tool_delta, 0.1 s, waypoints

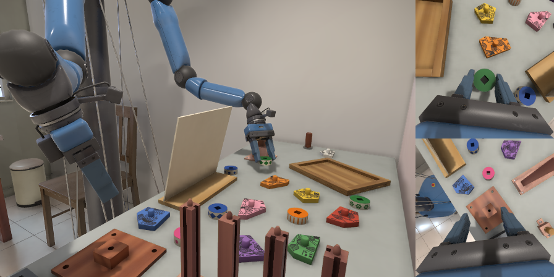R -186 191 429, 30 93 22, 58 0 -82, 70. L 203 293 888, 15 82 -55, -96 1 -26, 46. Base. Camera 346, 0 24 97, 100 0 0

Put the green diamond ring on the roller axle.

R500499500 L513501481500501499490
